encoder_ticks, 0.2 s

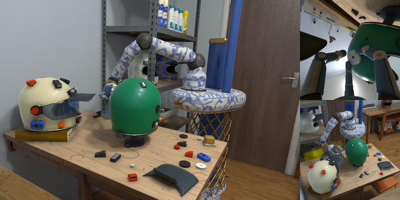R joints 24 67 -23 87 -88 -99 -54, 577 -117 199, 50 84 -21, -83 54 14, 32, tips 0 -18 143, 25 10 146, -25 10 146. Torso joints 589. Base. Camera 1078 852 429, -61 -77 -21, -79 61 5
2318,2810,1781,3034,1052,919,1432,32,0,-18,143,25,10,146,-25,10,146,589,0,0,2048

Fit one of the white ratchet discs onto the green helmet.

2316,2818,1785,3018,1052,919,1444,17,0,-18,143,14,8,142,-13,7,142,589,0,0,2048
